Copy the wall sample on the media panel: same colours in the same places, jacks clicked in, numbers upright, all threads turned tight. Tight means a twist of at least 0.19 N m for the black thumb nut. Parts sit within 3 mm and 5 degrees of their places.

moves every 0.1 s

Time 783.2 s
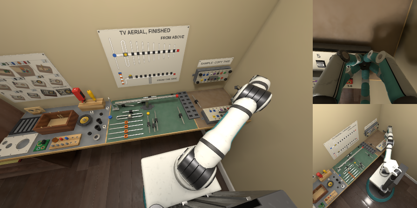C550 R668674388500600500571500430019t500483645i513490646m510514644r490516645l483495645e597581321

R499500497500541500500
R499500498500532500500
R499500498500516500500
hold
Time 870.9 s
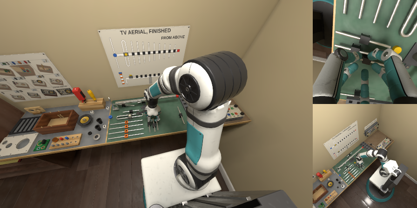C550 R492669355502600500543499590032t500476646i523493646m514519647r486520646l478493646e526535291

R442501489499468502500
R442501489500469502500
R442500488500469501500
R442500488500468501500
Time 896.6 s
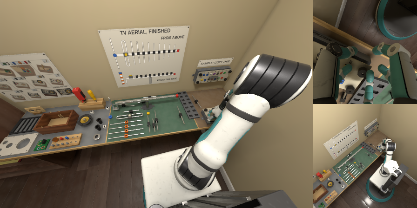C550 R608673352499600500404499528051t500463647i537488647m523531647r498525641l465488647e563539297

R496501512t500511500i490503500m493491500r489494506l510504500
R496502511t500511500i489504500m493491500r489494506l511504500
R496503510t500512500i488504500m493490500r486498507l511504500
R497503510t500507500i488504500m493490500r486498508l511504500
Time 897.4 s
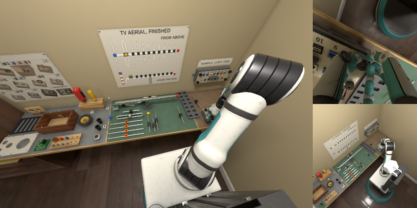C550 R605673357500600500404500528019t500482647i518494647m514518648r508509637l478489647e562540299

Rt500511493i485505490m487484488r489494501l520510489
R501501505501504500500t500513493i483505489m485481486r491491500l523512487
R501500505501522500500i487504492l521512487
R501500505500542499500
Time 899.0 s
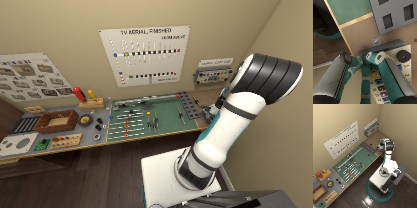C550 R605674357500600499590500543004t500489644i508491642m516503643r503500634l490491643e563540299

R506501502501547500500t500506496i493509495m484499495r495502505l510508494
R507501502501526500500t500505497i495508496m486504498r494504507l508506495
Rt500504498i496508498m488508501r494506507l507504497
R507502501500502499500i497509498m489509502r494507507l506503497
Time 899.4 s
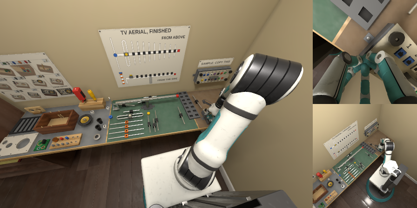C550 R605673357499600500600501492004t500486645i509489643m515497639r502499635l488495644e563540299

Rt500497501i506504503m497517508r488516512l496500502
Rm497517508r486519513l496500502
Rt500495501i507504502m498520508r482525514l493500502
Rt500494501i508503501m500523507r480530514l492500501
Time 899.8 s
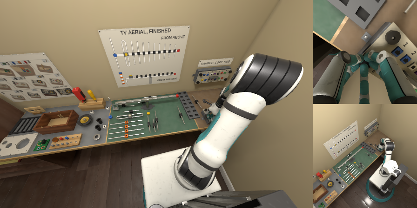C550 R605673358500600500600500492008t500483646i514490646m516505644r497501637l483492647e563540299

Rt500490500i510501500m502521502r476537513l489500499
Rt500489500i510499500m503513500r472543513l488499499
Rt500493500m503503499r471544512l494498499
Rm501498499r471543511l499499500
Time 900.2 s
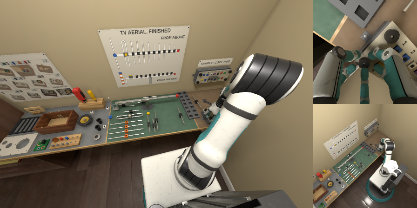C550 R606672358500600500600500491036t500471647i525491646m517527648r489514639l470492647e562540299

R501507497r472542510
Rr502497500
R498502498500498501500r515479498
R498500498499494501500r517475497
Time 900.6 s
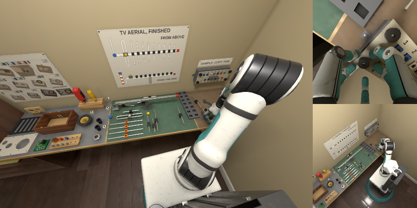C550 R606673358501600501600499493055t500471647i527491646m517523646r472539650l472491647e562540299

R499499499499490501500r511484497
R499500500500489500500
R499500500500489500500
R499500499500488501500m502499501
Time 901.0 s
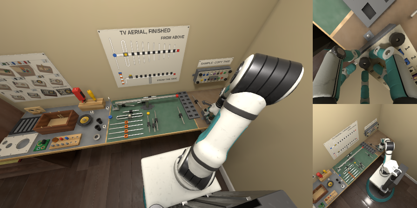C550 R605673357501600500600499508043t500471647i527491646m516524647r483524647l472491647e562540298

R500500500500488501500
R500499500500489500500m501499500
R499499500500489500500
R499499499500488500500
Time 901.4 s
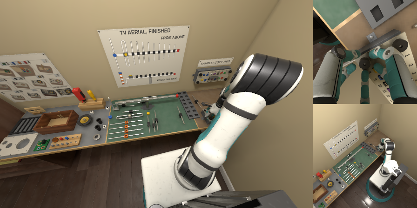C550 R605673358500600500597500523042t500471647i527491646m517523647r483524647l472491647e562540299

R500499499500488500500
R500499499500489500500m500501500
R500499499500489500500t500503500i498501501m497498500r502497500l503501500
R500500499500489500500t500501499i500501500m498499499r501498499l502500499
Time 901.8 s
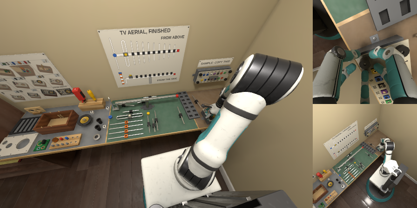C550 R605673357500600500591500542041t500471647i527491647m517523647r483523647l473491647e562540298

R500500500500489500500t500506498i493503497m495493497r505493497l508502497
R500501500500489500500t500503500i498501500m499498500r501498500l502500500
R500501499500489500500t500502500i496501499m498497499r502497499l503501499
R500501499500489500500t500506497i490503496m494492496r506492496l509503496
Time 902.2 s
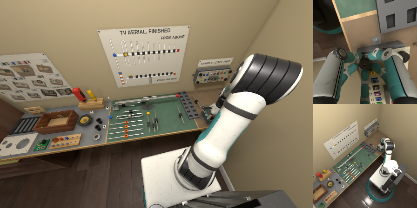C550 R605674357500600500583500556032t500475646i523493646m514519646r486519646l477492646e562540299

R500500499501489500500t500501501i500500501m500500501r500499501l500500501
R499500499501488500500t500503501i498500502m499499502r501499502l501500502
R499499499500497500500i504498502m503504503r497504503l495498503
R500499500500519500500t500504501i503499501m502503501r498503501
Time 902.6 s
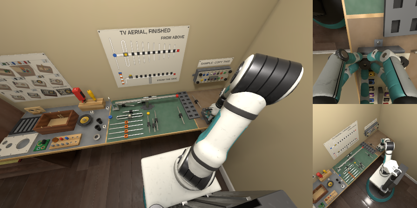C550 R605674357500600500574500567026t500478646i520494646m512517646r488517646l479493646e562540299

R500500500500537500500t500505500
R500500499500544500500t500504498i492503497m496494497r504494497l507503497
R500501499500545500500t500508495i484505493m490487493r509487493l516505493
R501501500500545500500t500513491i478507488m486481488r513481488l522507488
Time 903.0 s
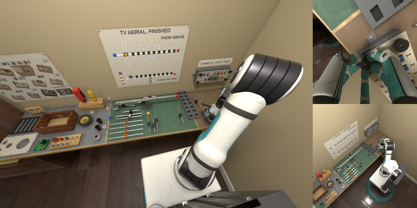C550 R605674357500600500599500512022t500482646i518494645m512515645r489515645l483494645e562540299

R501500500500545500500i483506490m488485490l516505491
R500500500500545500500i485510491m488488491r510484490l516503491
R500499500500538500500i487513491m485490491r507484491l516499492
R501499500500521499500i488516491m482492491r502482492l516494493
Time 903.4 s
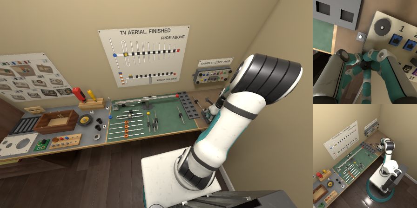C550 R605674357499600500590500457021t500480646i514488644m516510644r495517644l484501643e562540299

R502500501500508499500i489518491m479494491r499481492l515490493
Ri489519491m477495490r498480491l515490493
Rr498478490l513498493
R502500500501510499500t501515492i490518491m477495490l511502494
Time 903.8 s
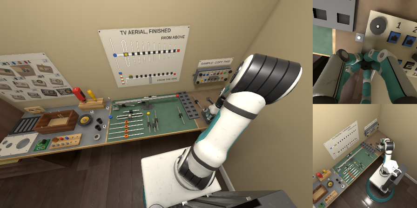C550 R605674357499600499585500447023t500479646i515489645m517510645r494517645l487491643e563540299

R502500500501530499500t501515492r500477489
R503500500501543499500t501512494i490511493m483493492r504484491l508502495
R505500501501532499500t500505498i496505498m494497498r502495498l502499499
R508500501501515499500t500501499i499500499m496500499r502509503l495499502
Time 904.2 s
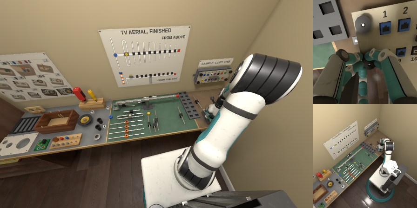C550 R604674357499600499557500418024t500479647i518489645m526508645r491506641l494492640e563540299

Rt500500499m494501500r499510504l493499504
Rt500500499i499501499l494499502
Rt500500499m493503500r501506501l496499501
Rt500499499i502503499m494505500r500506500l496499500
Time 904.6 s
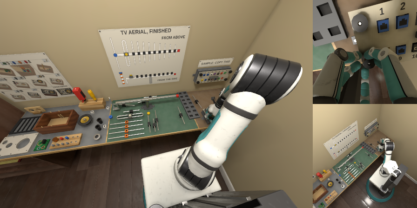C550 R604674357498600499555500416031t500475647i518486645m527507645r490516645l487491643e563540299

Rt500496499i507502500m492514501r496508501l491499502
Rt500496499i509502501m492516502r494506501l490500503
Rt500497499i510503502m493516502r494504501l490500503
Ri509504502m496513502r496502501
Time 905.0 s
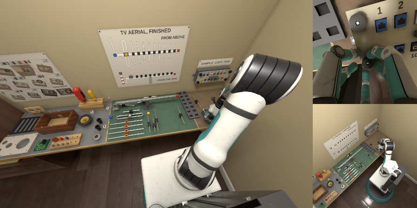C550 R604674357498600499554500416041t500468647i524488645m519519645r486523646l477491645e563540299

Ri509505502m495512501l496500501
R506499503i505503501m499505501r499499500l498501500
Rt500508497i495503498m497494498r503493497l506503497
R506497503t500513495i486504495m494485495r508487494l514505494
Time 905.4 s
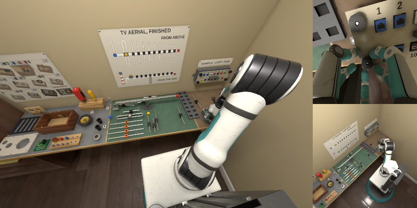C550 R604674357499600499554500416044t500466647i528492645m515526645r485522646l474491646e563540299

R506490503t500518492i480506491m490481491r512484490l519506490
R509481501501501499500i484504492m492487492r509488492l514505492
R518475490501499499500t500506497i494501496m499495497r501500498l500500499
R528477479500496500500t500485505i517494506m511514506r489515506l481494507
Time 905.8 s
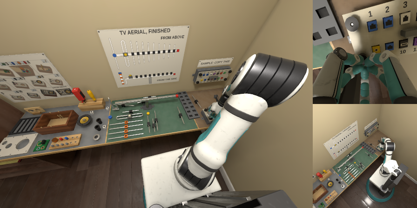C550 R608668356500600500554500416012t500482640i511496638m508511638r494509638l490496638e561538295

R538479471500493500500t500476506i528491508m517523508r482525508l470491508
R544481468500491500500t500479504i525492506m515521506r484522506l474492506
R546482466500491499500i516495503r489514503l484495503
R546483466500492499500i507498501r495506501
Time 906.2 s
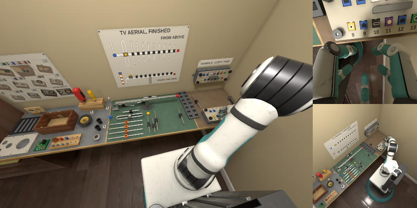C550 R626659343500600500564501423065t500458646i538487646m523532646r477532646l462487646e563537289

R545482466499492500500
R545482467499491500500
R546482467499491499500
R546482467500491499500
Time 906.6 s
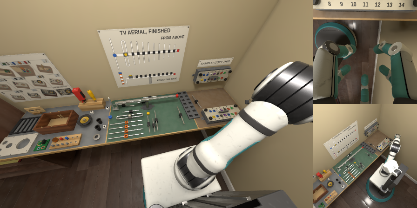C550 R646651328500600500573500432069t500457646i541487646m525534646r475534646l460487647e569538285

R546482467500492500500
R545482467499492500500
R541484469499492499500
R536485473500493499500
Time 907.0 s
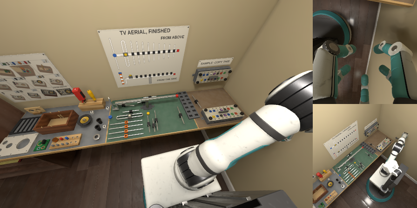C550 R665644314499600500581500441069t500457646i541487646m525534646r475534646l460487647e578541282

R526489480500495499500
R516493488500497500500
R507496495
hold
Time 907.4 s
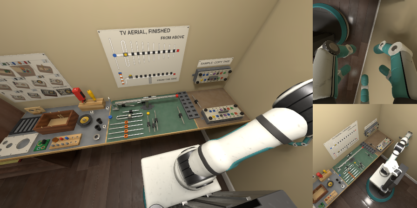C550 R674641308499600500584501446069t500457646i541487646m525534646r475534646l460487647e582544281

R499499500499500499500
hold
hold
hold
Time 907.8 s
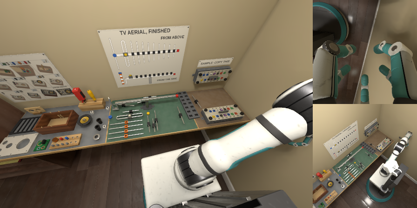C550 R674641308500600500584500446069t500457646i541487646m525534646r475534646l460487647e582544281

hold
R498499500
hold
R498499500
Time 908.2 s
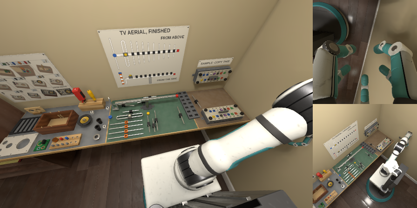C550 R674641308500600500584500446069t500457646i541487646m525534646r475534646l460487647e582544281

hold
hold
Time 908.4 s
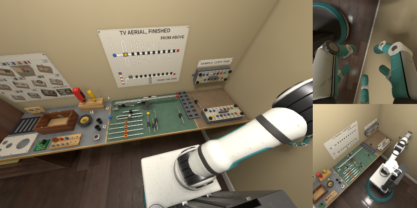C550 R674641308500600500584500446069t500457646i541487646m525534646r475534646l460487647e582543281

hold
hold
hold
hold
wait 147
done
